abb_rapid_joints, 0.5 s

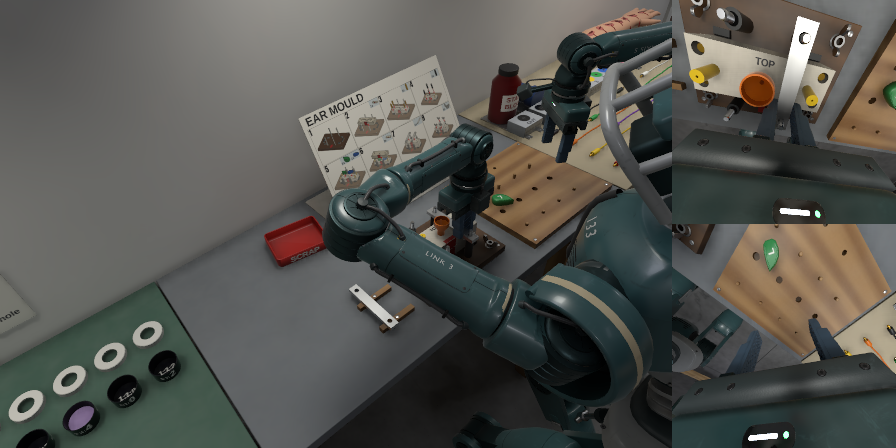R joints 143 54 -122 121 -59 88 1, 352 -228 144, 1 0 -100, 83 -56 1, 66. L joints 110 25 -97 112 108 -83 86, 364 41 66, -1 -1 -100, 0 -100 1, 19. Torso joints 304. Base. Camera -76 621 751, 63 -39 -67, -60 -79 -10
T_ROB_R: MoveAbsJ [143.5,54.4,-122.1,120.9,-58.8,87.7,1.2], vmax, fine, tool0;
T_ROB_R: g_MoveTo 66.5;
T_ROB_L: MoveAbsJ [109.8,24.6,-97.4,112.3,107.5,-83.5,85.6], vmax, fine, tool0;
T_ROB_L: g_MoveTo 19.1;
Set_torso [303.6];
Set_base [0.0,0.0,0.0];

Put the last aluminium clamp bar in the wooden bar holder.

T_ROB_L: MoveAbsJ [111.9,25.1,-95.0,111.2,110.6,-86.2,84.6], vmax, fine, tool0;
T_ROB_L: g_MoveTo 0.0;
Set_base [0.1,0.1,0.0];
